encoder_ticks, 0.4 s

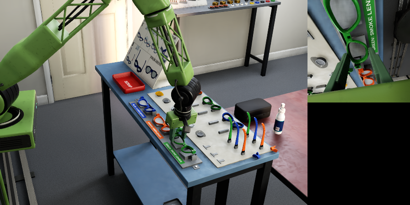R joints 19 44 115 23 28 40, 733 -184 887, -3 20 -98, -98 -18 0, 44. Torso joints 699. Base. Camera 342 -1297 1705, 22 85 -49, 97 -25 1
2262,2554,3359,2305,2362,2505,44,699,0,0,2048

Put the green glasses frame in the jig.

2261,2558,3358,2307,2359,2503,34,699,0,0,2048
